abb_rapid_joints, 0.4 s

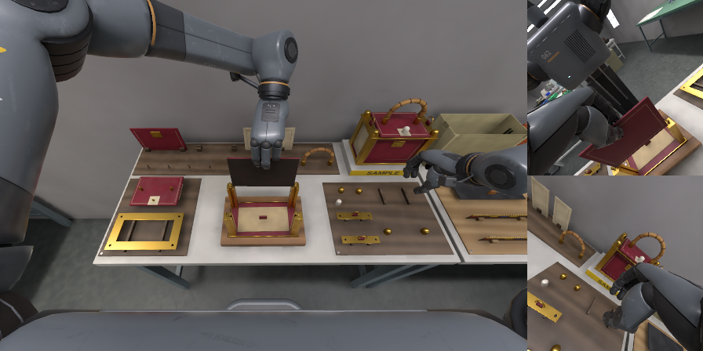R joints 66 120 -95 119 -95 22 -160, 436 -400 928, 0 0 -100, 100 1 0, 32, tips 17 22 123, 26 71 125, 6 71 124, -13 40 66. L joints 110 30 -119 73 -24 96 35, 438 3 1015, -12 1 -99, 99 -10 -12, 0, tips 17 -38 123, 24 -54 124, 6 -52 125, -13 -42 57. Torso joints 661. Base. Head 0 55. Camera 122 0 1405, 57 0 -82, 0 -100 0
T_ROB_R: MoveAbsJ [65.8,119.8,-95.4,119.0,-95.1,21.9,-159.8], vmax, fine, tool0;
T_ROB_R: g_MoveTo 32.4;
T_ROB_R: Set_thumb [17.2,22.2,123.4];
T_ROB_R: Set_index [25.7,71.1,124.9];
T_ROB_R: Set_middle [5.6,71.2,124.1];
T_ROB_R: Set_ring [-13.1,40.1,66.3];
T_ROB_L: MoveAbsJ [109.7,30.1,-119.3,73.2,-24.0,95.9,34.6], vmax, fine, tool0;
T_ROB_L: g_MoveTo 0.0;
T_ROB_L: Set_thumb [16.7,-38.1,123.3];
T_ROB_L: Set_index [24.1,-53.9,124.2];
T_ROB_L: Set_middle [5.6,-52.1,124.7];
T_ROB_L: Set_ring [-13.5,-42.3,56.9];
Set_torso [661.0];
Set_base [0.0,0.0,0.0];
Set_head [0.0,55.0];

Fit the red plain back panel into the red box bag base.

T_ROB_R: g_MoveTo 32.6;
T_ROB_R: Set_thumb [17.3,22.2,123.3];
T_ROB_R: Set_index [25.7,71.7,124.8];
T_ROB_R: Set_ring [-13.4,40.8,65.6];
T_ROB_L: MoveAbsJ [109.0,29.8,-119.5,73.0,-24.1,95.1,34.7], vmax, fine, tool0;
T_ROB_L: Set_thumb [18.2,-57.9,115.4];
T_ROB_L: Set_index [23.1,-45.1,121.3];
T_ROB_L: Set_middle [5.6,-43.8,120.5];
T_ROB_L: Set_ring [-13.3,-41.5,57.3];
Set_base [0.2,0.0,0.0];
Set_head [0.1,55.0];
